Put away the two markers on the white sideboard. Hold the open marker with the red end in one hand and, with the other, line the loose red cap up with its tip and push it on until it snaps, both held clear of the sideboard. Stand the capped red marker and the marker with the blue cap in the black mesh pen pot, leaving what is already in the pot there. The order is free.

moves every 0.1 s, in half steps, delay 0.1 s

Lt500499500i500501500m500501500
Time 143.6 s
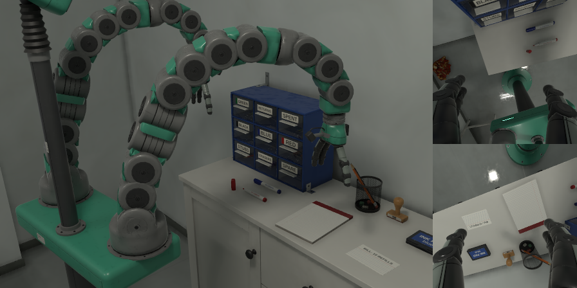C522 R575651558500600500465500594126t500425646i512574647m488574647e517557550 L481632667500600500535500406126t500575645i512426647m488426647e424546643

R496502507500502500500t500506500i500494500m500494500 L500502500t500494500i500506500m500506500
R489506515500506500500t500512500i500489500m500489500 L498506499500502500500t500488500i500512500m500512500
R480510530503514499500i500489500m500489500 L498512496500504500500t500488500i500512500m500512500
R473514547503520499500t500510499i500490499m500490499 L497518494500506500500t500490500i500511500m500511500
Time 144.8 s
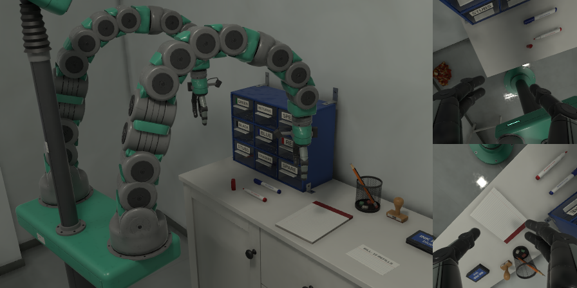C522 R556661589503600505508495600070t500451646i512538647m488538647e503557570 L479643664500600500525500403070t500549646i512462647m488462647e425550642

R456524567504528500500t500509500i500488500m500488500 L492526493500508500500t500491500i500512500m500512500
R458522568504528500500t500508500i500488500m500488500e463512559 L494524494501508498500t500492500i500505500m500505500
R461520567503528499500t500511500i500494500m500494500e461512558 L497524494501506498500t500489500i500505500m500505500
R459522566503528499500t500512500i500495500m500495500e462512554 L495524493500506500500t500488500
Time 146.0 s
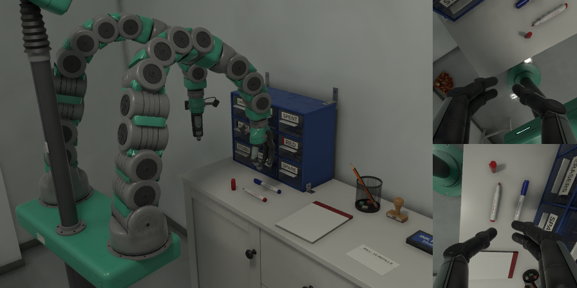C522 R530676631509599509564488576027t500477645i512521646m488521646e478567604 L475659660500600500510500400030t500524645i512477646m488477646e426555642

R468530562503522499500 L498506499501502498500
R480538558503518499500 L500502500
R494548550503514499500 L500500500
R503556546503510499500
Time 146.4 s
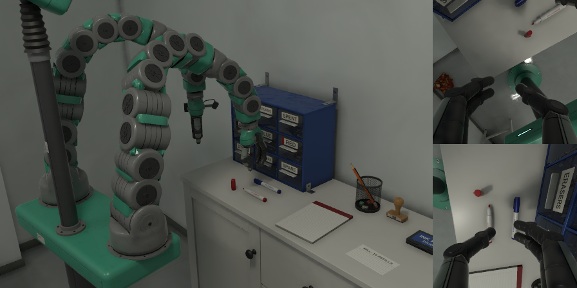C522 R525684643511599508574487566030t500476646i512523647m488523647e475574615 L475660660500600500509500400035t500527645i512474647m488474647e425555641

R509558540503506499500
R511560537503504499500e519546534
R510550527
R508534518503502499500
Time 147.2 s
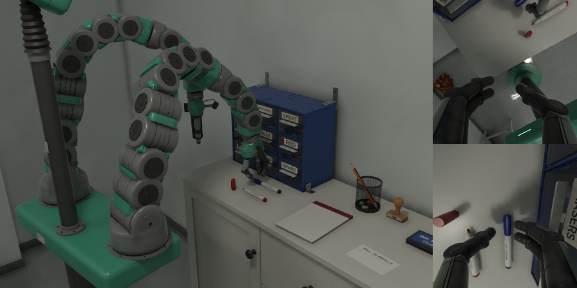C522 R527697652511599510576485563030t500476646i512523647m488523647e480585623 L475660660500600500509500400035t500527645i512474647m488474647e425555642

R500502500
R502506501
R501508503
R500510504498502499500
R500510504
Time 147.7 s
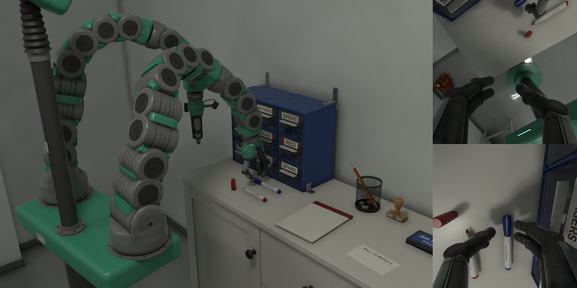C522 R528699653511599510576485563030t500476646i512523647m488523647e480586624 L475660660500600500509500400035t500527645i512474647m488474647e425555642

R501510505
R501510505
R501512503
R499512502
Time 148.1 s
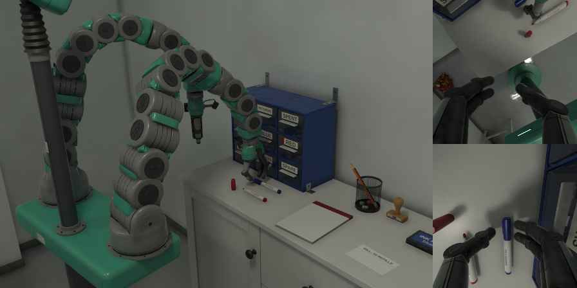C522 R528701654512599509577485562030t500476646i512523647m488523647e480588625 L475660660500600500509500400035t500527645i512474647m488474647e425555642

R500510500
R500510500
R500512500
R500500500
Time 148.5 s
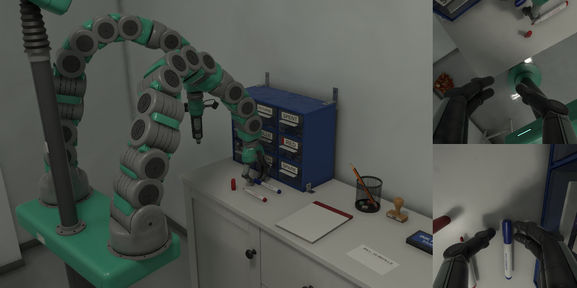C522 R528703654512599509577485562030t500476645i512523647m488523647e481589626 L475660660500600500509500400035t500527645i512474647m488474647e425555642

hold
hold
hold
hold
hold
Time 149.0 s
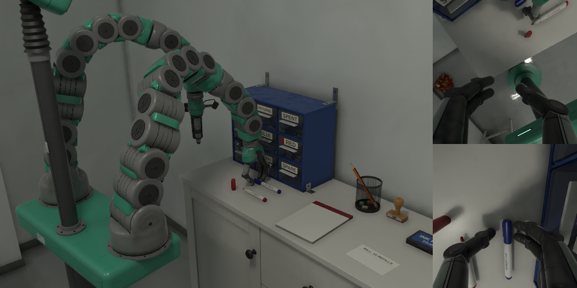C522 R528703654512599509577485562030t500476646i512523647m488523647e481589626 L475660660500600500509500400035t500527645i512474647m488474647e425555642

R498502499497500505500
R495504497491500511500t500503500i500497500m500497500
R495506497490502513500t500505500i500495500m500495500
R496508495490500513500t500505500
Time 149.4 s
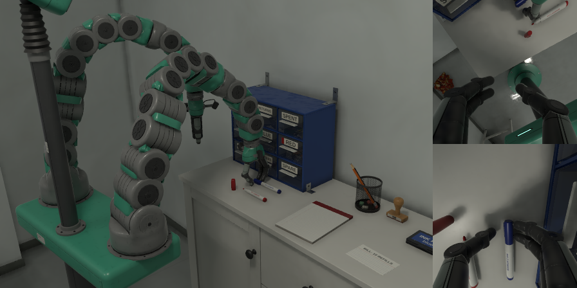C522 R527703653506600504578493563026t500479645i512521647m488521647e483590627 L475660660500600500509500400035t500527645i512474647m488474647e425555641

R498506496495500509500t500505500i500495500m500495500
Rt500504500i500495500m500495500
Rt500505500i500495500m500495500
Rt500505500i500495500m500495500
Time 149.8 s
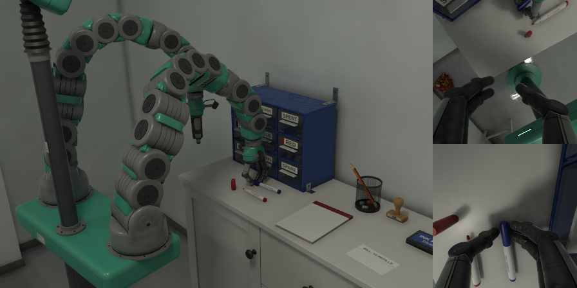C522 R526704653502600502578497563015t500483645i512515647m488516647e485591627 L475660660500600500509500400035t500527645i512474647m488474647e425555642

Rt500505500i500495500m500495500
Rt500501500i500499500m500499500
R500504500t500506497i500496498m500496498
Rt500510495i500493496m500492496
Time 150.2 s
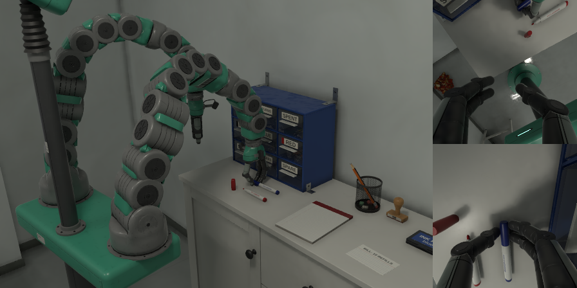C522 R526703653502600502578497563013t500484646i512514647m488514647e485591627 L475660660500600500509500400035t500527645i512474647m488474647e425555642

R498502499t500514494i500490496m500490496
R497492498t500512495
R494480494503502499500t500512495
R496466486507506500500
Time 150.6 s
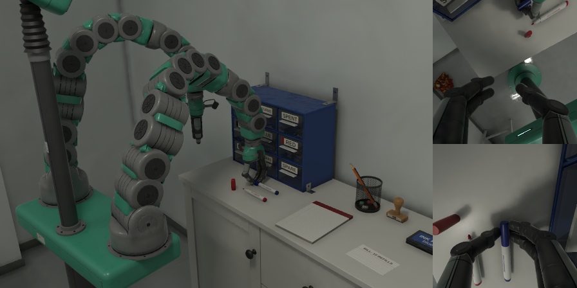C522 R526702652503600503578496562011t500486645i512513646m488514646e484589626 L475660660500600500509500400035t500527645i512474647m488474647e425555642

R500454479512510500500
R514450469519514499500
R528454461525518496500
R538460455528522496500
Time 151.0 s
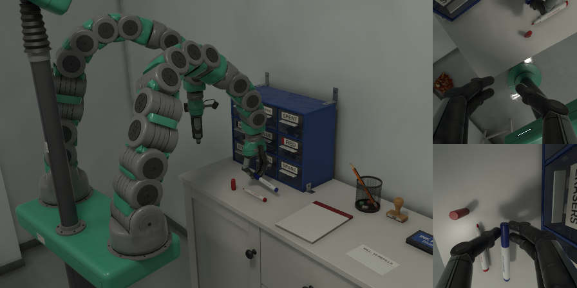C522 R528692647504599516584488553010t500486645i512513646m488513646e486579614 L475660660500600500509500400035t500527645i512474647m488474647e425555642

R540462452530522497500
R543462451532522498500
R542464448533524496500 L501500498
R544462449533524496500 L507504495
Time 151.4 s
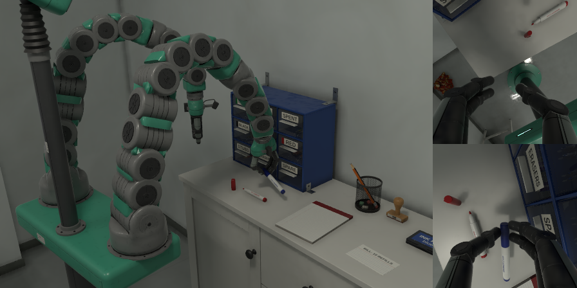C522 R537684637511592537591475535010t500486645i512513646m488513646e497570590 L475660660501600500509500400036t500527645i512474647m488474647e425555642

R540464452533524496500 L517510491
R542464453533524496500 L537524480
R540466452532524498500 L555534470
R544462452533524496500 L570546460
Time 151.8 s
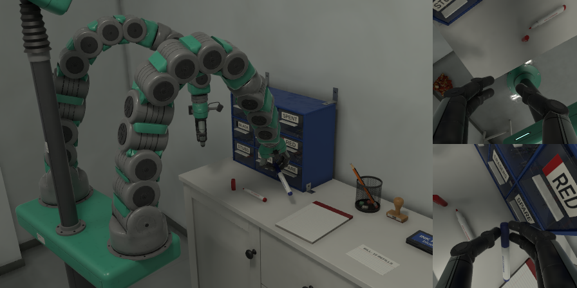C522 R546677627521581555594468512010t500486645i512513646m488513646e506571559 L482664656500600500509500400036t500527645i512474647m488474647e433558639

R542462453533524496500 L578552458
R540464452533524496500 L578554458
R540466452532522498500 L571556462
R543466454534522497500 L556558468
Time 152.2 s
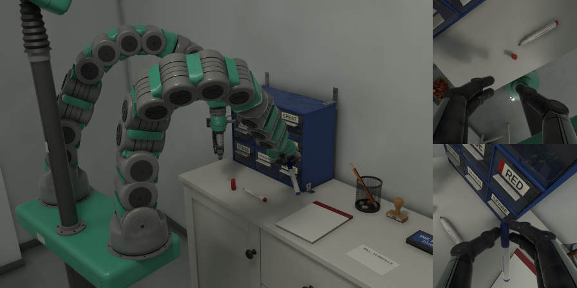C522 R555668618533565568593465488010t500486645i512513646m488513646e508581529 L498675648500600500509500400036t500527645i512474647m488474647e448568634

R545466455534524497500 L544560477
R549468459534524497500 L532558484
R550470466532522498500 L524552491
R544480477523516497500 L515536495
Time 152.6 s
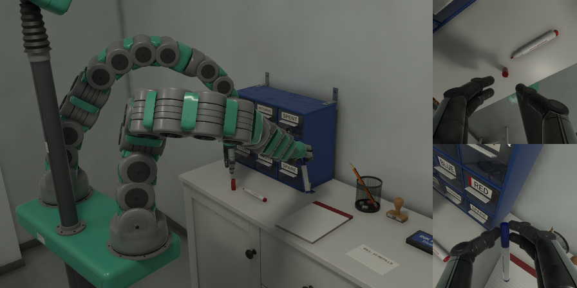C522 R565661610546547575588469465010t500486645i512513646m488513646e506600508 L505687644500600500509500400036t500527645i512474647m488474647e457577633

R530488488513510498500 L506518497500500500500
R518494497508506498500 L503506499
R515496497508506498500 L502504501
R515496497508506498500e505504499 L500504500
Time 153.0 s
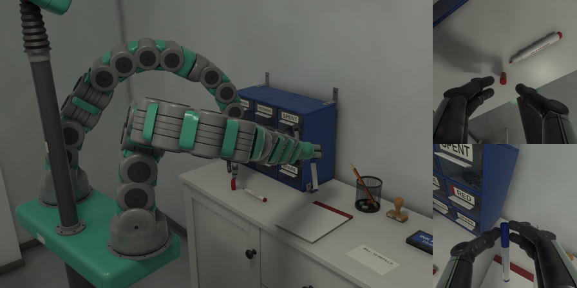C522 R570659608551542575586471457010t500486645i512513646m488513646e506604505 L506689643500600500509500400036t500527645i512474647m488474647e459579633

R515494497510506499500e507502500 L501504498
R515494497510504499500e507504500 L503504499
R517494498508504498500 L503504499
R520494498508506498500e507508500 L500504500
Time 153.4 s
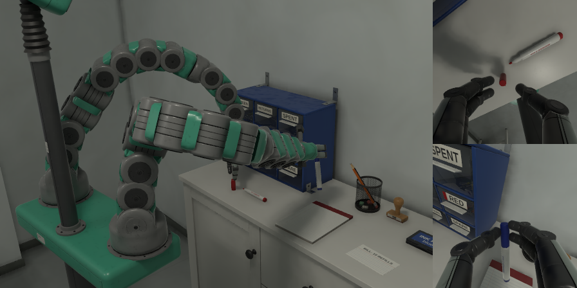C522 R574658607554536576584473453010t500486645i512513646m488513646e508606505 L507690643500600500509500400036t500527645i512474647m488474647e460580633

R539488493517514498500e515514502 L500502500
R564482489527520497500e523522504
R576478489533522496500e531524511
R580474489534524497500e536518521
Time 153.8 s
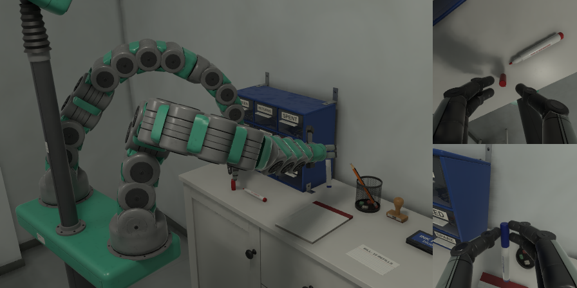C522 R585655605563523574577481440010t500486645i512513646m488513646e512610506 L507691643500600500509500400036t500527645i512474647m488474647e460580632

R581476487534526497500e542506531
R581478487534526494500e549494543
R576484484529522494500e551486548
R574490481524518495500e550484550
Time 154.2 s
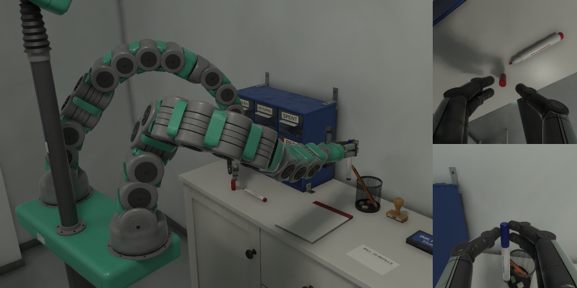C522 R602650603574506567567495426010t500486645i512513646m488513646e521610513 L507691643500600500509500400036t500527645i512474647m488474647e460580632

R568500475515514497500e544486540
R560506473508510498500e534496525
R546508476
R532508481
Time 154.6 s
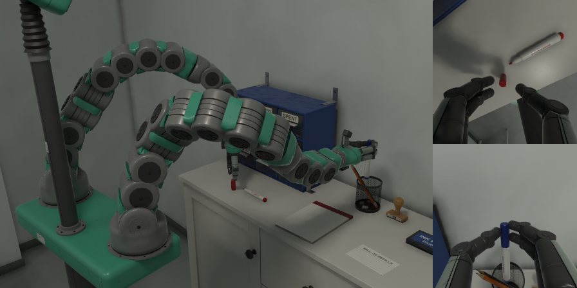C522 R614650598578500563563500422010t500486645i512513646m488513646e528609518 L507691643500600500509500400036t500527645i512474647m488474647e460580632

R518506490
hold
hold
hold
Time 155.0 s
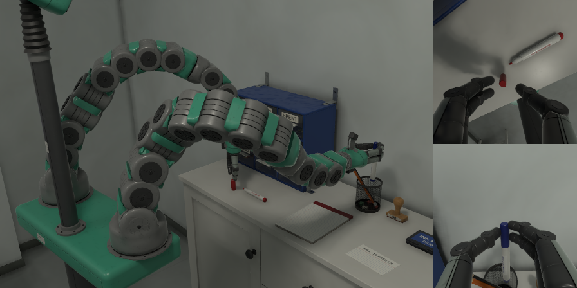C522 R616651596579500562562500421010t500486645i512513646m488513646e529609518 L507691643500600500509500400036t500527645i512474647m488474647e460580632

R500506500 L498506499
R500516500497498501500 L497512501
R500532500 L497522501
R501544498497498501500 L497528501499500497500t500498500i500503500m500503500
